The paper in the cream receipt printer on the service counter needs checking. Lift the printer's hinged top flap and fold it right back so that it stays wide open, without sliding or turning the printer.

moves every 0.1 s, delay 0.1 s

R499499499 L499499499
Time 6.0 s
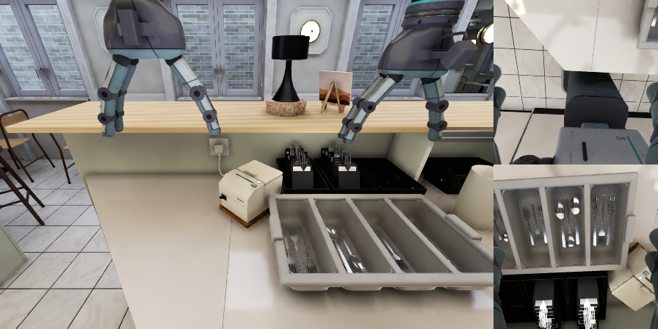C528 R560529336500600500400500499126t500425646i512574647m488574647e611500262 L468523326500600500600500501126t500575645i512426647m488426647e402494265

Lt500502499i500498499m500498499
Lt500510494i500490495m500490495
R500498498 L500499498t500519488i500480489m500480489
Lt500523483i500475484m500475484
Lt500519485i500480486m500480486
hold
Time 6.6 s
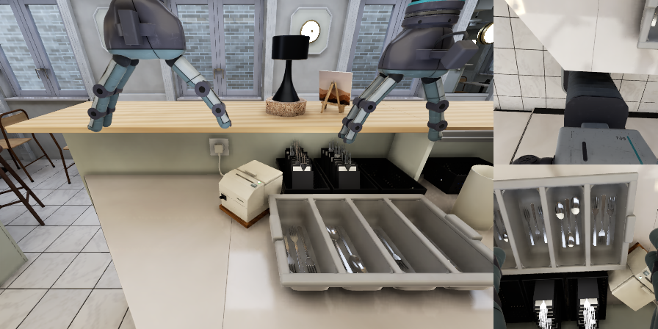C528 R560529336500600500400500499126t500425646i512574647m488574647e611500262 L468523326500600500600500501126t500597630i512403633m488403633e402494265

hold
hold
L500500500t500500499
L503506508503503499500
L506514518506506498500
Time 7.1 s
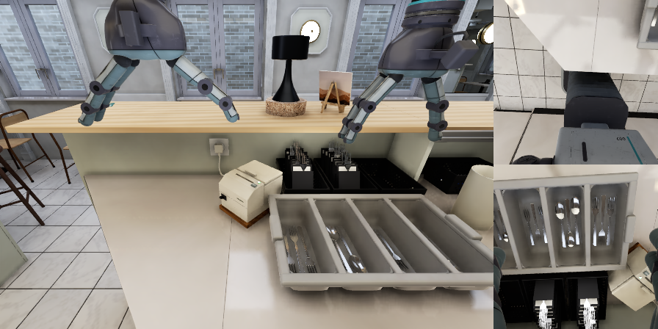C528 R560529336500600500400500499126t500425646i512574647m488574647e611500262 L469524328500600502600500499126t500602626i512398629m488398629e402494266

R499499499 L509521528508508497500
L512526535510510496500
L514528537511511495500e501511515
L513527535512510495500
L513528536512510496500
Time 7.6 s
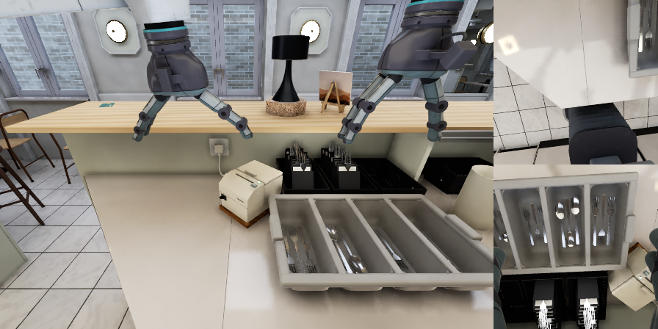C528 R560529336500600500400500499126t500425646i512574647m488574647e611500262 L476539347509598518598495481126t500601626i512398629m488398629e402500273

L513528536512511496500
L513528537512511495500
L513528538512511495500
L513528538512511495500e503519518
L513528537512510496500
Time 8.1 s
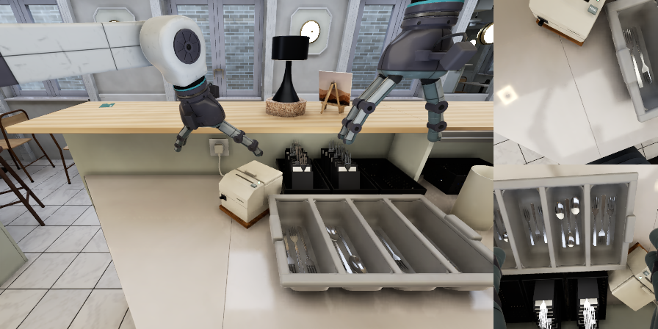C528 R560529336500600500400500499126t500425646i512574647m488574647e611500262 L484554368522591535591494460126t500601626i512398629m488398629e403510283

L513529537512510496500
L513528537512511495500
L513528536511511495500
L513528537511510495500
L514529538512511495500
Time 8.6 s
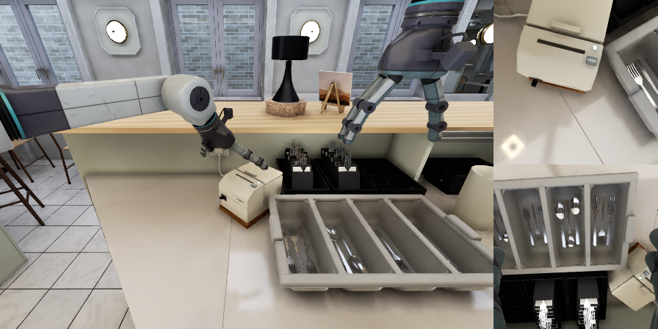C528 R560529336500600500400500499126t500425646i512574647m488574647e611500262 L492571389536581546581497441126t500601626i512398629m488398629e406524293

L513528536512511495500
L512527533511509496500
L512525531511508496500
L509518524509507497500
L506512516506505497500
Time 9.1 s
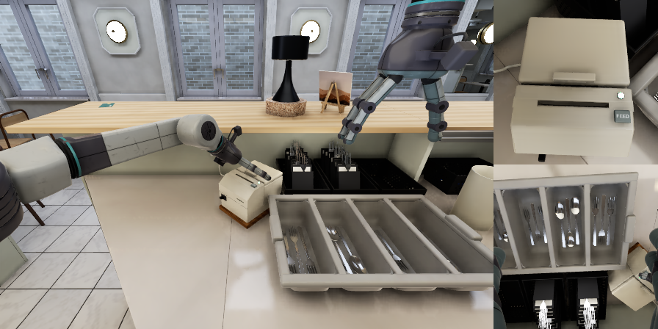C528 R560529336500600500400500499126t500425646i512574647m488574647e611500261 L499585407550569552569505428126t500601626i512398629m488398629e411542301

L503505508
hold
hold
hold
hold
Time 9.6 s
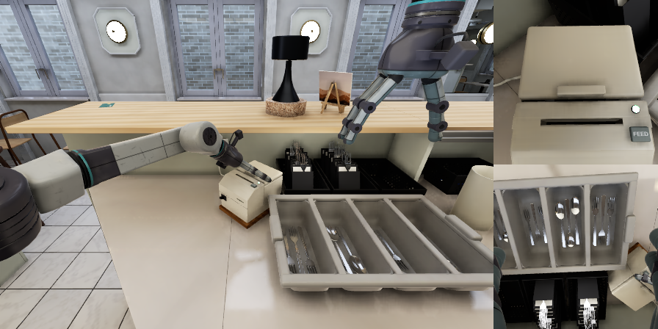C528 R560529336500600500400500499126t500425646i512574647m488574647e611500262 L500586409552567553568505427126t500601626i512398629m488398629e412546302

hold
L499498498
L499497497
hold
hold
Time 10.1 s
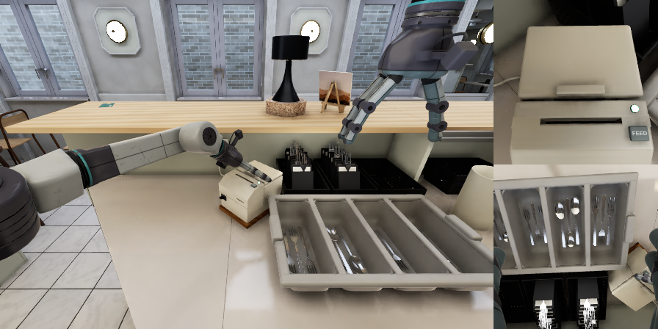C528 R560529336500600500400500499126t500425646i512574647m488574647e611500262 L500586409552567553568505427126t500601626i512398629m488398629e412545302

hold
L504504500t500497503i500503502m500503502
L510510502501501500500t500492507i500509505m500509505e514506505
L511513504t500488510i500513508m500513508e516510506
L508512505t500488510i500512508m500512508
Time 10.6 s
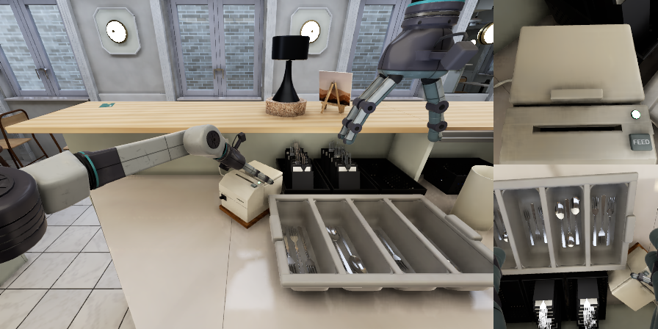C528 R560529336500600500400500499126t500425646i512574647m488574647e611500262 L503590411552567553567506426126t500595631i512406634m488406634e416547303

L505509503500500500500t500499501i500501501m500501501
L502503502t500491505i500508504m500508504
L501500499t500497502i500504502m500504502
Lt500494504i500508504m500508504
L499499499t500488506i500512506m500512506
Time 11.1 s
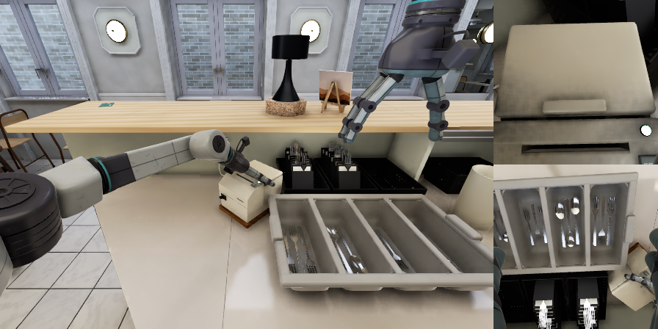C528 R560529335500600500400500499126t500425646i512574647m488574647e611500262 L505593412552567553567506426126t500586638i512415639m488415639e418549304

Lt500503499i500498499m500498499
Lt500495503i500503502m500503502
L499498498t500504498i500496499m500496499
Lt500495503i500505504m500505504
Lt500492504i500509505m500509505
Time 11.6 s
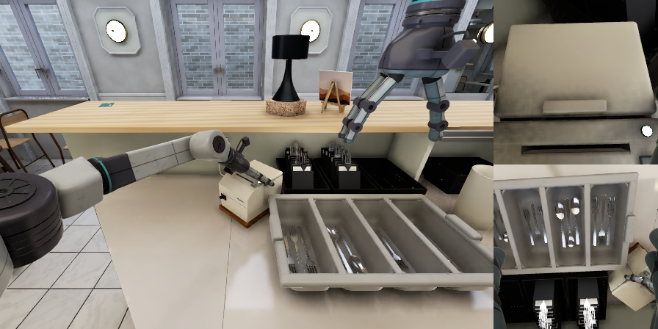C528 R560529335500600500400500499126t500425646i512574647m488574647e611500261 L505593412552567553567506426126t500582641i512418642m488418642e418549304

Lt500491505i500511505m500511505
Lt500491503i500511503m500499500
Lt500503499i500498499m500501500
Lt500499500i500498500m500505502
Lt500497502i500500501m500511504
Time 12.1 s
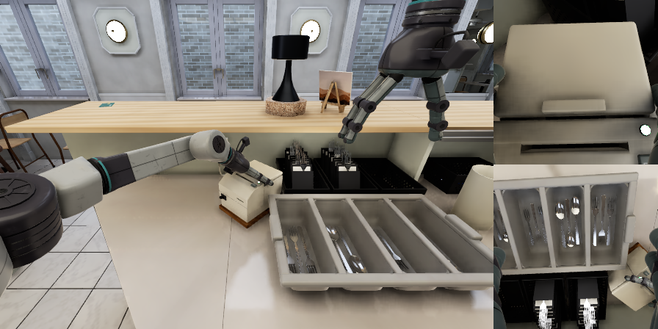C528 R560529336500600500400500499126t500425646i512574647m488574647e611500262 L505593412552567553567506426126t500579643i512426645m488421643e418549304

Lt500493503m500509504
L500496498499500501500t500487506i500510504m500513506
L500494499498500502500
L501490500498500502500i500507502m500514505
L501487501497500503500t500489504m500515505
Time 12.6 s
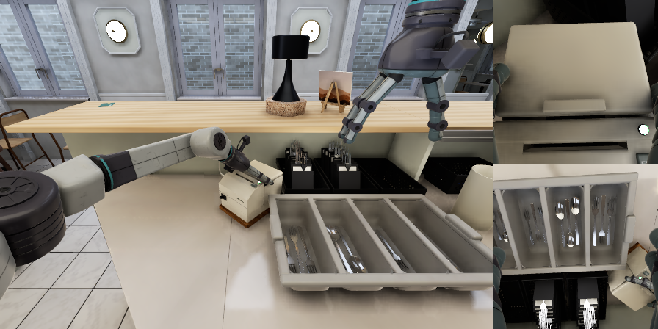C528 R560529336500600500400500499126t500425646i512574647m488574647e611500262 L505591412551569551567505426126t500577645i512435649m488421644e421548305

L502486502496499504500
L503485503496499505500
L503487502497500504500
L502489501498500503500
L501493500499500502500
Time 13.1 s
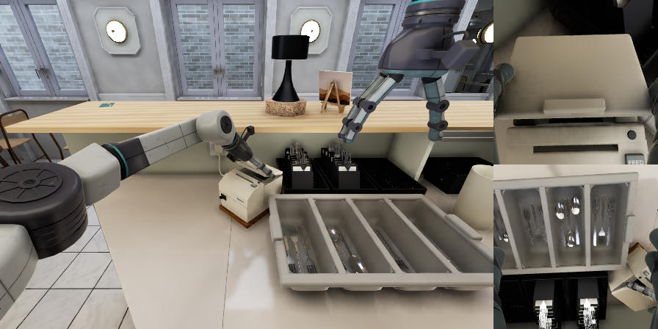C528 R560529336500600500400500499126t500425646i512574647m488574647e611500262 L506586413546576546567505425126t500576645i512436649m488422644e430546305

hold
hold
L499498499
hold
Le506509502
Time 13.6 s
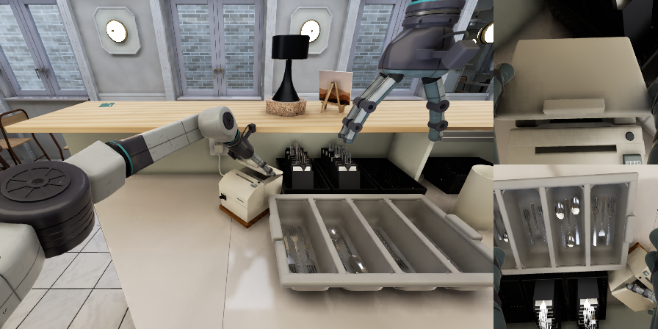C528 R560529335500600500400500499126t500425646i512574647m488574647e611500262 L507585414546576546566505425126t500576645i512436649m488423645e432545305

hold
Le506513503
Lt500494503m500509504
Lt500499501m500502501
Lt500501500i500499500m500499499e505506501
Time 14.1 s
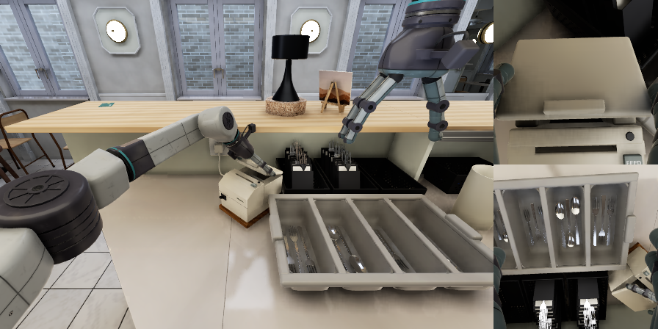C528 R560529336500600500400500499126t500425646i512574647m488574647e611500262 L506585414545576546566505425126t500577645i512436649m488423645e432549306

L499498498i500498500m500498498
Lt500501499i500497500m500497498
Lt500502498i500497499m500497498
Lt500508495i500489495m500493496
Lt500511492i500481490m500488492
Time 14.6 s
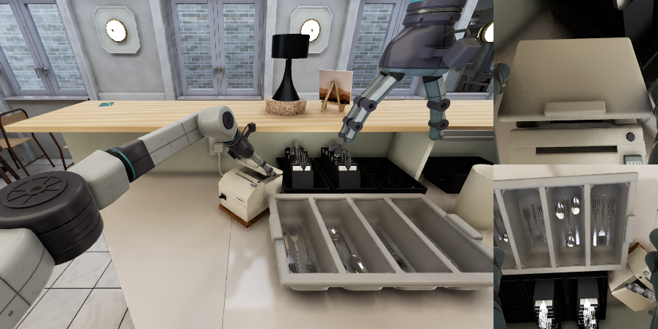C528 R560529335500600500400500499126t500425646i512574647m488574647e611500261 L506585414545576546567505426126t500580643i512432648m488419642e431550306

Lt500509494i500482491m500491494
Li500487493m500496497
Li500493496m500501501
Lm500502501
hold
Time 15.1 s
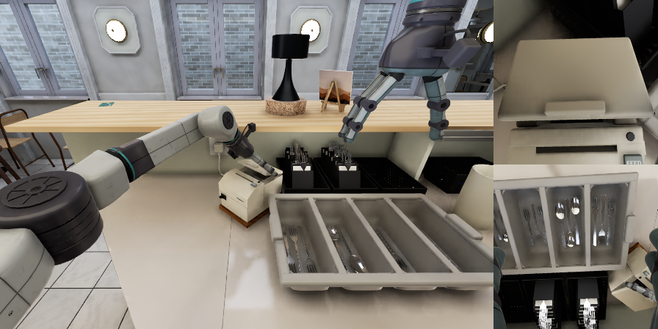C528 R560529335500600500400500499126t500425646i512574647m488574647e611500261 L506585414545576546567505426126t500589636i512413639m488412637e431550306

Li500499499
hold
hold
L497500497501500499500
L492505493506502497500
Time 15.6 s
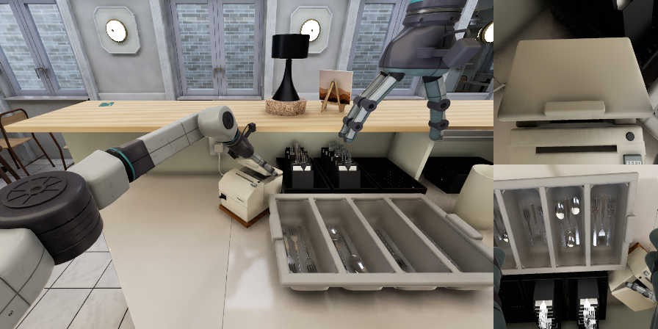C528 R560529335500600500400500499126t500425646i512574647m488574647e611500261 L506585413546576546567505426126t500589636i512412638m488412638e430550306

L487509491511503494500
L486509493512501491500
L487505498512498489500
L485503504512496488500
L485498509510493488500
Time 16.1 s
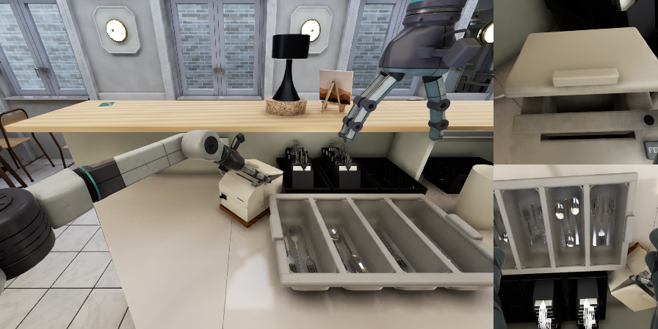C528 R560528335500600500400500499126t500425646i512574647m488574647e612500261 L500589413556556562569511428126t500589636i512412638m488412638e409557302

L492493512507489490500
L500486512506487491500
L505481507505486491500
L507479502505486491500e511475501
L510480503505487492500e516480502
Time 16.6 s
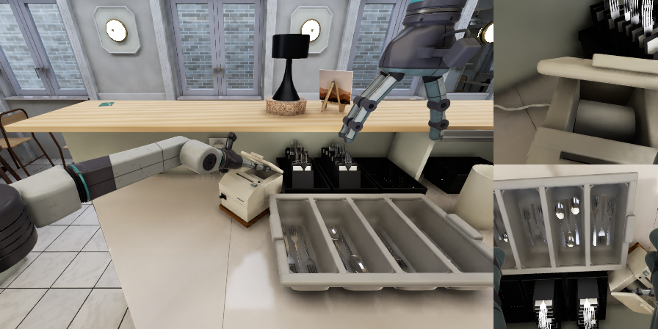C528 R560529335500600500400500499126t500425646i512574647m488574647e611500261 L499582419548538579585505447126t500589636i512412638m488412638e409549302

L511485505505487492500e520489504
L513490507505488493500e523499506
L513491509504489494500t500499500e523507506
L511495508503491495500e523507506
L508498506503494497500t500499501e520503504
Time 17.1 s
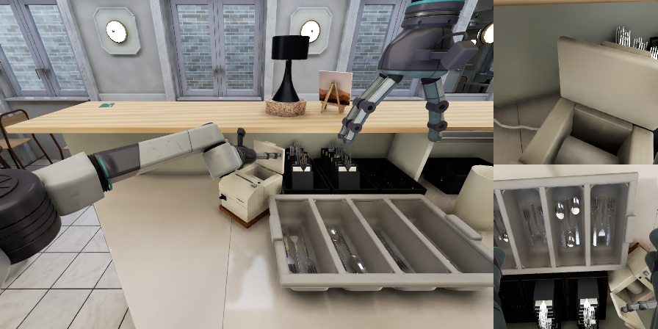C528 R560529336500600500400500499126t500425646i512574647m488574647e611500262 L506577424535526590593498464126t500589636i512412638m488412638e419548304

L506498504502497498500
L503498502
L500499500500499500500
L499499499
hold
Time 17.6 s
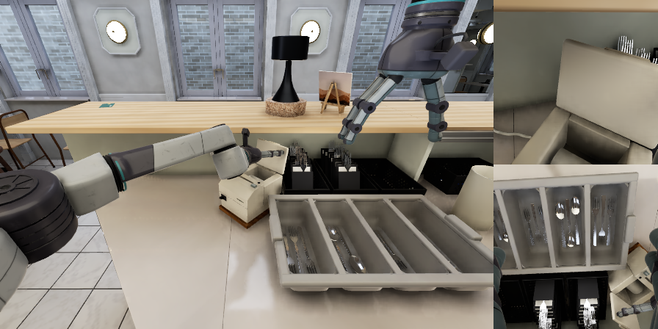C528 R560529336500600500400500499126t500425646i512574647m488574647e611500262 L508577426533524591594497467126t500589637i512412638m488412638e423548305

hold
L495499485t500500499
L491497470
L487493459
L485491451t500501500e464493489
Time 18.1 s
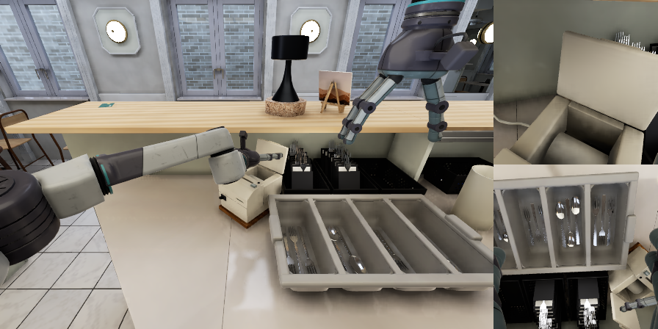C528 R560529336500600500400500499126t500425646i512574647m488574647e611500261 L505576415533524592594497467126t500588636i512412638m488412638e412548302

L484488448
L484485450
L488486460
L492488471
L496493484
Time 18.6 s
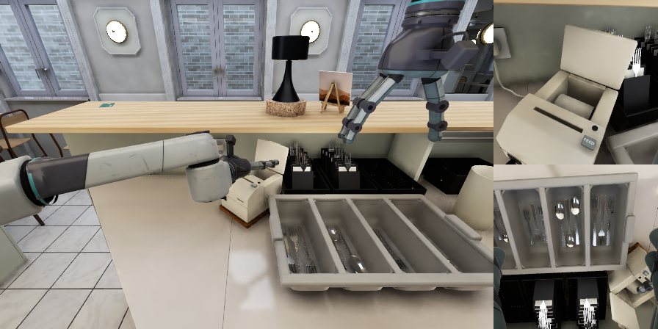C528 R560529336500600500400500499126t500425646i512574647m488574647e611500262 L498569392533523592594497467126t500589637i512412638m488412638e396544295

hold
L499499499
hold
hold
hold
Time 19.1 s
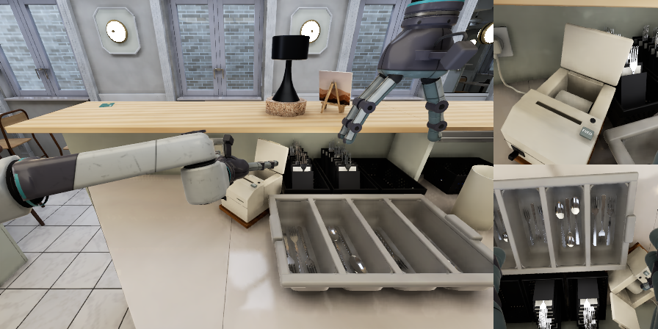C528 R560529336500600500400500499126t500425646i512574647m488574647e611500262 L498569391533524592594497467126t500589637i512412638m488412638e395543294

hold
hold
hold
hold
hold
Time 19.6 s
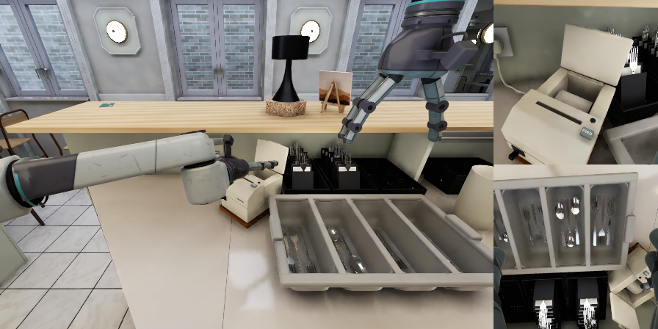C528 R560529336500600500400500499126t500425646i512574647m488574647e611500262 L498569391533524592594497467126t500589637i512412638m488412638e395543295

hold
hold
hold
hold
hold
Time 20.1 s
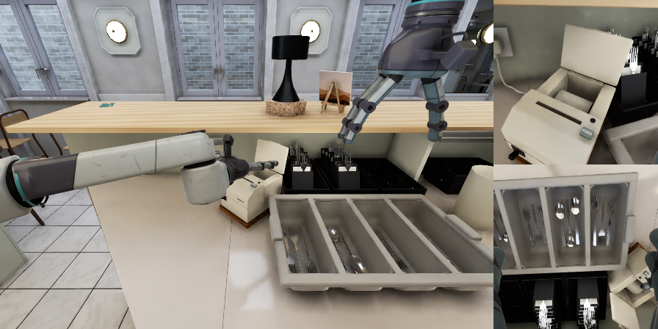C528 R560529336500600500400500499126t500425646i512574647m488574647e611500262 L498569391533524592594497467126t500589637i512412638m488412638e395543295

done
